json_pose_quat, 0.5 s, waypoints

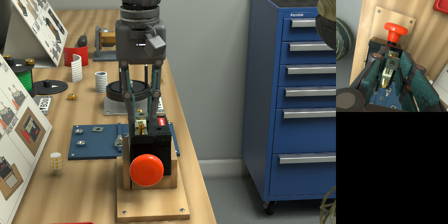R 792 12 170, 0 1 -100, 91 -41 0, 22. Camera 1192 810 525, -46 -81 -38, -87 49 0
{"arm": {"position": [0.792, 0.012, 0.170], "rotation": [0.003, -0.840, -0.542, -0.003], "gripper": 0.022}}

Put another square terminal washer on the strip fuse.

{"arm": {"position": [0.792, 0.011, 0.151], "gripper": 0.000}}
